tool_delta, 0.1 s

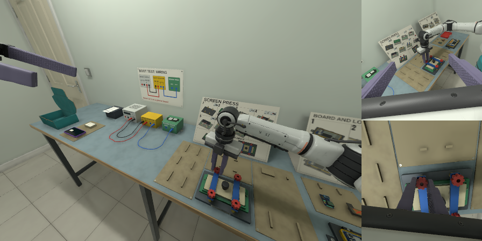R 162 444 364, 0 100 0, 77 0 -64, 26. L -268 34 269, 89 38 24, 27 -3 -96, 128. Base. Camera 505, 0 48 88, 100 0 0

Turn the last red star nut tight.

R500502499500500510495 L500501500 B500500500
